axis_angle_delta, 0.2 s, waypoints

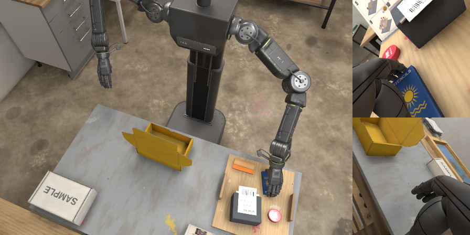R 341 -383 1046, 0 0 -100, 90 44 0, 81, tips 12 -11 103, 18 89 104, 3 89 105, -10 90 102, -24 87 86. L 520 512 880, -1 0 -100, -96 -29 1, 81, tips 13 20 98, 18 -98 99, 4 -97 101, -10 -97 98, -23 -90 85. Base. Camera 1042 275 2109, -49 -20 -85, -37 93 -1

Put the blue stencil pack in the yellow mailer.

right position: 0.0 0.0 0.0; gripper: 8.0; thumb: 0.0 0.0 0.0; index: 0.0 -0.1 0.0; middle: 0.0 0.0 0.0; ring: 0.0 0.0 0.0; little: 0.0 0.0 0.0
left position: 0.1 0.0 0.0; rotation: 0.10 -0.95 0.29 0.1; thumb: -0.1 -0.5 0.2; index: 0.0 0.8 0.3; middle: 0.0 0.5 0.1; ring: 0.0 0.4 0.1; little: 0.0 0.0 0.0
base: 0.0 0.0 0.0
